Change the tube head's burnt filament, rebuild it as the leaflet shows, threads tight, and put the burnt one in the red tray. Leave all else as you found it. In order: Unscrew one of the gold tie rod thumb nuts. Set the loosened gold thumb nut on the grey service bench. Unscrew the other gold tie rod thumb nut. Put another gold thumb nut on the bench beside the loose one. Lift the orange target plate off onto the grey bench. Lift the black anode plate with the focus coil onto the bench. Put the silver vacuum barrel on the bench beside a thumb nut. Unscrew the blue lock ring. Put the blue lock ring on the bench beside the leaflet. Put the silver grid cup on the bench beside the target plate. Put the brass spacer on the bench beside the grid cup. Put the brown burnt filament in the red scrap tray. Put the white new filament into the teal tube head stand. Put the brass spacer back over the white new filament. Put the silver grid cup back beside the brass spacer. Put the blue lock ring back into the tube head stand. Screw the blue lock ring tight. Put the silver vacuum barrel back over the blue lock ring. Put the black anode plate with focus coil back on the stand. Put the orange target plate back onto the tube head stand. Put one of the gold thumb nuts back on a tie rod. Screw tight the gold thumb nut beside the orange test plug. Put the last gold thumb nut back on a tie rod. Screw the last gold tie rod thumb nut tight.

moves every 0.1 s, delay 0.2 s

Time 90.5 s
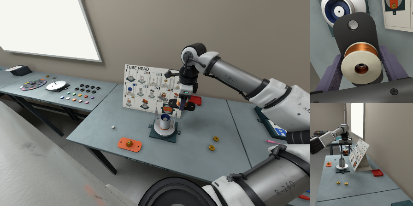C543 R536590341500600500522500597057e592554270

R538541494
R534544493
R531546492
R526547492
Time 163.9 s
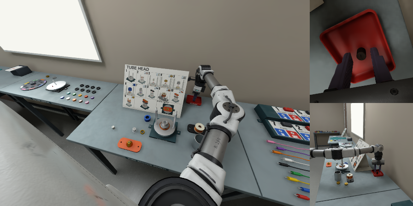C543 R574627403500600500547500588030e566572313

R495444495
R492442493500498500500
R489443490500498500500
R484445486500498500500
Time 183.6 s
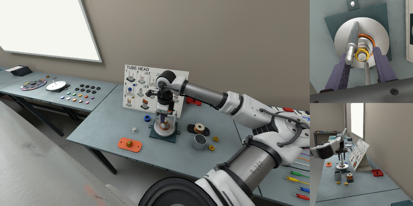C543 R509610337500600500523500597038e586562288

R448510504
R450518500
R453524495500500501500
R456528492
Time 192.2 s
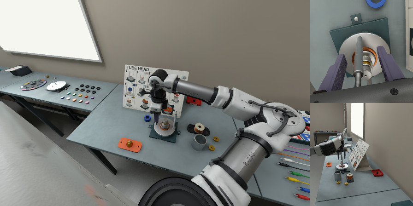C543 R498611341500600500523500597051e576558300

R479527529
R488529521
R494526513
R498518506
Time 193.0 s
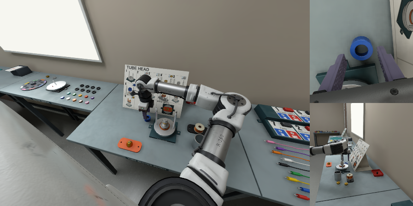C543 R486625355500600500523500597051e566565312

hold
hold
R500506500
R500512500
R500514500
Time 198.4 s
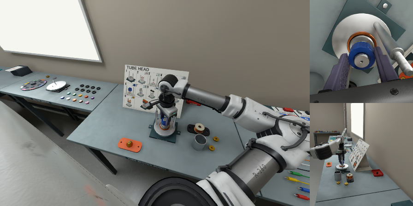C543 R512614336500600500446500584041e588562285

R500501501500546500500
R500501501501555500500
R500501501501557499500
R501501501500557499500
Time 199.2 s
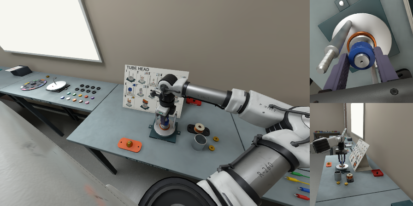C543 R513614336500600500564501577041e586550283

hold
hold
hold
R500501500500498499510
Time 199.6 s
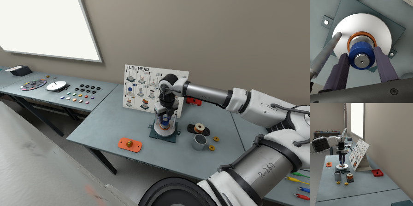C543 R513614337499600500589501545041e586551283

R500501500500493499509
R500501500500473500500
R499501499500452500500
R499501499500440500500
R499500499500438500500
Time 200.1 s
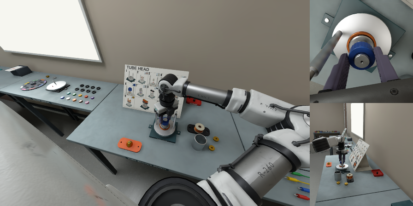C543 R513614337500600499577500564051e587554284

R499500499500438500500
R500499498500438500500
R500500498500438500500e502521504
R500500499499442500500
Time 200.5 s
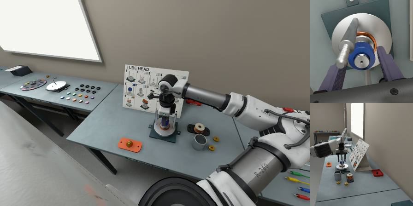C543 R512614336500600500502500600050e588562285

R500500500500461500500
hold
R501500499500497500500
hold
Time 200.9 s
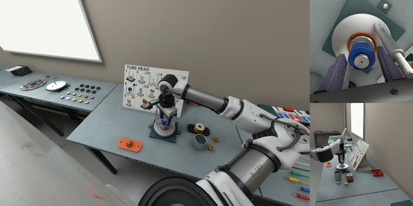C543 R512614336500600500440500580050e588567286

R500500500
R500500500500501500460
R500500500500502500460
R500500500500503500460
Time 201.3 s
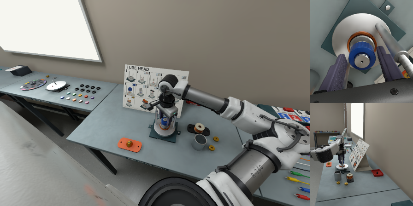C543 R513614335500600500440500580050e588567286

R499500501500505500500
R500500500500518500460
R500500501500538500490
R500500501500554500490
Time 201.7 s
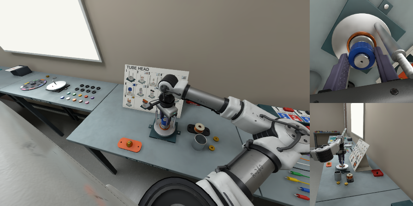C543 R512614336500600500449500586041e588566286

R500500501500560500490
R500500501500561500500
R500500501500561500500
R501500501500561499500
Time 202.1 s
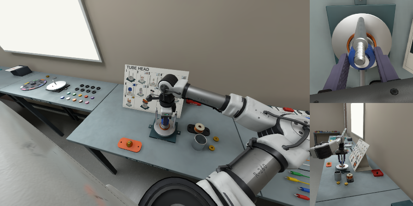C543 R512614336500600500524500597041e587559285

R501500501500561499500
R501500501500548500500
R501500500501526500500
hold
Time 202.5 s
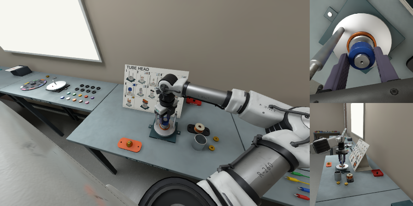C543 R513614337500600499586501551041e586552283

R500500500500501500500
hold
hold
R500500500500498500510
R500500500500493500508
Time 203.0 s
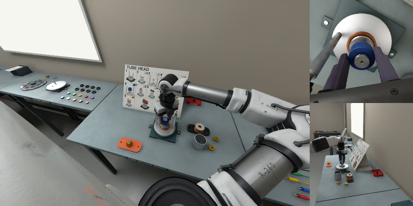C543 R513614337500600500589501545041e586551283

R500500500500473499500
R499500499500453499500e504520506
R499500499500440500500
R499501499499438500500
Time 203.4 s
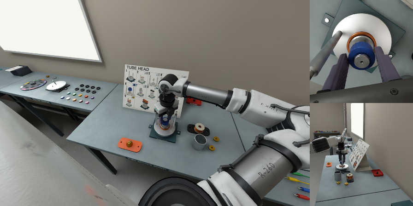C543 R513614337500600500576500565049e587554284

R500501499499438500500
R499500498500438500500
R500500498500438500500
R500500498500442500500
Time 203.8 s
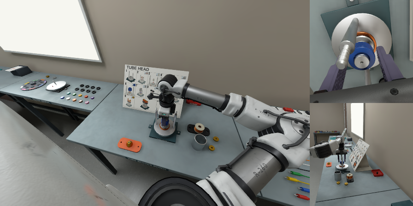C543 R512614336500600500502500600049e588563286

R500500500499462500500
R500500500499484500500
R500500500500497500500
hold
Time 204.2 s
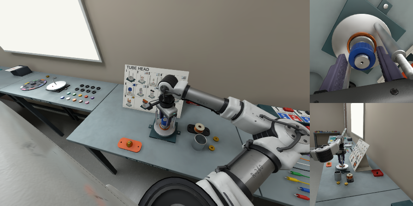C543 R512614335500600500442500582049e588567286

hold
R500500500500501500460
R501500500500502500460
R501500500500505500460
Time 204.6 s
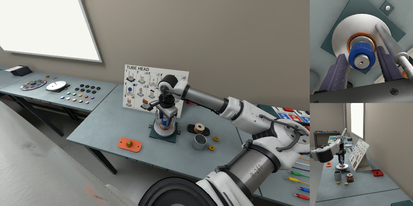C543 R512614335500600500440500580049e588567286

R500500500500510500500
R500500500500528500460
R500500501500547500490
R500500501500558500490
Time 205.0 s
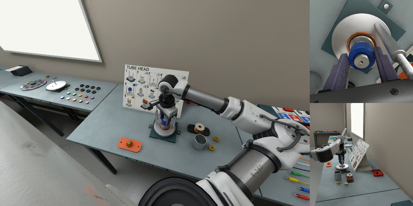C543 R512614336500600500449500586041e588565286

R500500501500561500490
R501500501500561500500
R501500501500561500500
R501500501500561500500
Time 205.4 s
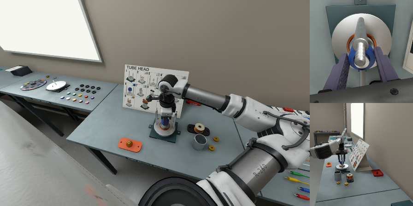C543 R512614336500600500524500597041e587558285

R501500501500557499500
R501500500500538499500
hold
hold
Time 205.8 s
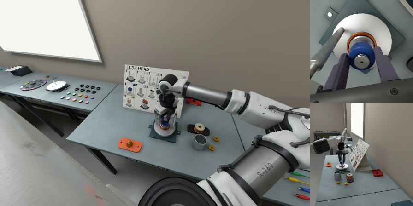C543 R513614337500600500586500550041e586551283

hold
R500500500500498500510
R500500500500492500509
R500500499500473500500e503511502
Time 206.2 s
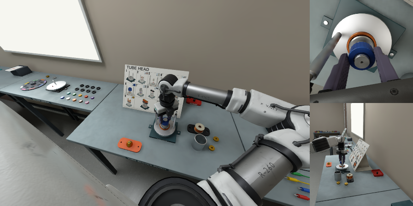C543 R513614337500600500589500545041e586551283

R499500499500453500500
R499500499500441500500
R499500499500438500500
R499500498500438500500
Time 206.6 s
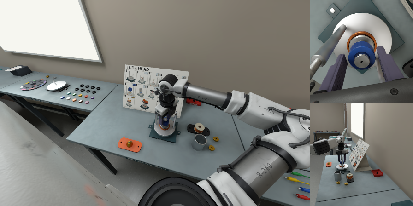C543 R513614336500600500562500579050e587555284

R500500499500438500500
R501500499500438500500e502521504
R500500499499442500500
R500500499500461500500
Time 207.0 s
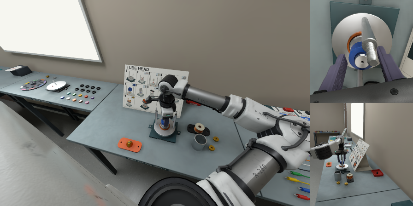C543 R513614336500600500481500598050e588562285

hold
hold
hold
R500500500500501500460
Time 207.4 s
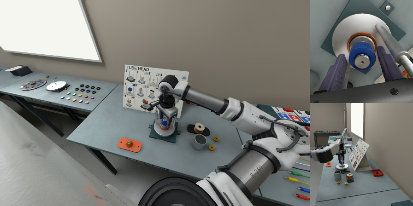C543 R513614335500600500440500580050e588568286

R500500501500502500460
R500500501500505500460
R499500501500510500500
R499500500500528500500
R499500501500546500490
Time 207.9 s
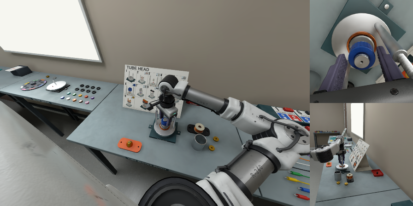C543 R513614336500600500446500584041e588567286

R500500501500558500490
R500500501500561500490
R500500501500561500500
R500500501500561500500
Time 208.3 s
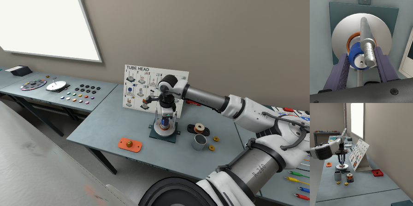C543 R512615336500600500503500600041e588563286

R501500501500561500500
R501500501500557500500
R501500501500538500500
hold
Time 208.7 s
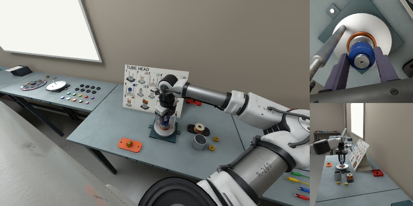C543 R513615337500600500582500557041e586553283

hold
hold
R500500500500498500510
R500500500500493500509
R499500500500473500500
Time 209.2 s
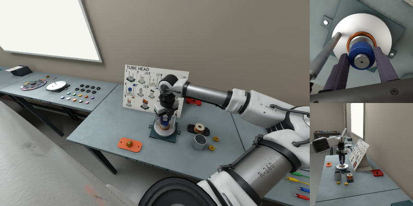C543 R513615337500600499589501545041e586552283

R499500499500453500500
R499500499500440500500
R499500499500438500500
R499501499500438500500e502522506
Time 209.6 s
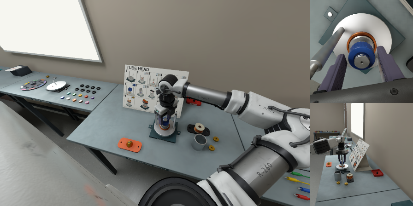C543 R512615336500600500569501572050e587555284

R500501499500438500500
R500500498500438500500
R500500498500442500500
R500500499500462500500
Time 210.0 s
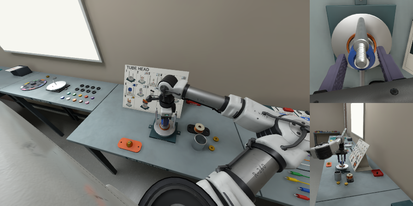C543 R512615336500600500481500598050e588565286

R501500500499483499500
hold
R500500500500500500500
hold
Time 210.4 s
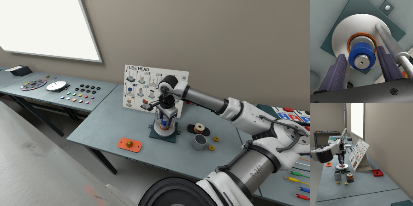C543 R512615336500600500440500580050e588567286

hold
R500500500500501500460
R500500500500503500460
R500500500500505500460
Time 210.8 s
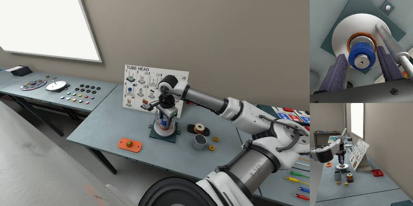C543 R513615336500600500440500580050e588567286

R500500500500510500500
R499500501500527500460
R500500501500546500490
R500500501500558500490
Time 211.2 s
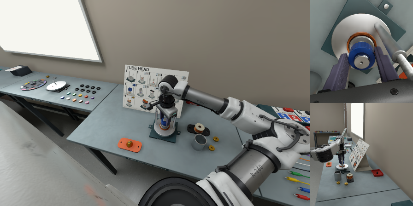C543 R512615336500600500449500586041e588566286

R500500501500561500490
R500500501500561500500
R501500501500561500500e497483496
R501500501500561500500
